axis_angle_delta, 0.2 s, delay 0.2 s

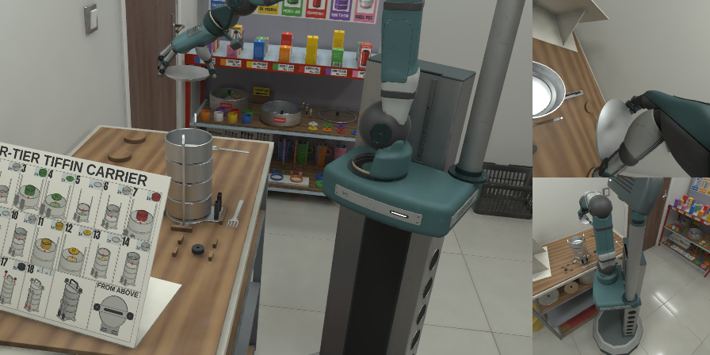R 201 -466 1227, -25 -27 -93, 67 -74 4, 96, tips 15 -15 122, 21 110 122, 4 106 126. Base. Camera 1176 459 1620, -74 -51 -45, -59 80 6

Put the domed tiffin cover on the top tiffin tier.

position: 6.0 6.2 -3.2; rotation: -0.19 -0.24 0.95 8.6; gripper: 9.3; thumb: -0.1 0.8 0.2; index: 0.0 -0.6 0.2; middle: 0.0 -0.7 0.1
base: 0.0 0.0 0.0
